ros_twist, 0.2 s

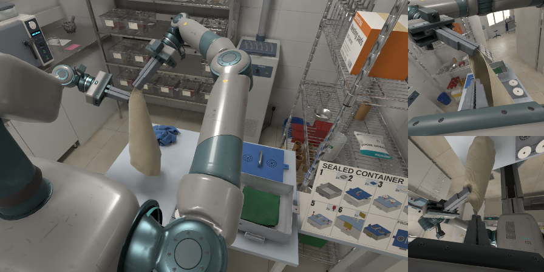R 568 117 502, -70 43 -57, -52 -86 -1, 2. L 590 148 414, 19 -92 -35, -97 -12 -23, 2. Base. Camera -52 -285 912, 71 19 -68, 27 -96 2

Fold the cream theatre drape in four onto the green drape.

right_twist: {linear: {x: 0.000, y: 0.000, z: 0.000}, angular: {x: 0.00, y: 0.00, z: 0.00}}
right_gripper: {position: 0.003}
left_twist: {linear: {x: -0.001, y: 0.018, z: -0.015}, angular: {x: 0.04, y: -0.07, z: -0.01}}
left_gripper: {position: 0.005}
cmd_vel: {linear: {x: 0.000, y: 0.000}, angular: {z: 0.00}}
